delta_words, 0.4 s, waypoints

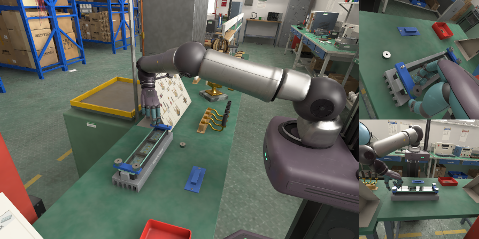R -90 460 804, 0 100 1, 27 1 -96, 38, tips 15 20 124, 24 73 125, 7 73 125, -10 40 66, -21 39 59. Base. Camera 1376, 2 49 87, 100 -4 0

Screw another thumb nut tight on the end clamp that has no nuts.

R near 1 ccw 59 open 1t500500500i500501500m500500500r500500500l500500500 B500500500
